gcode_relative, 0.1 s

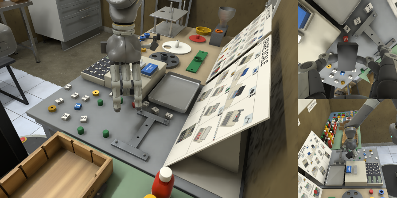R 537 254 83, 6 -8 -100, 65 -75 10, 47, tips 0 -37 160, 30 98 175, 0 33 160, -30 100 174. Camera 847 -177 470, -35 69 -63, 86 50 7

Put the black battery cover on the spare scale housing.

G91 G1 X-0.4 Y6.5 Z2.4 A0.3 B0.2 C11.3 S31.7
M100 (index) 0.0 -1.8 -0.1
M100 (ring) 0.0 -0.9 -0.1
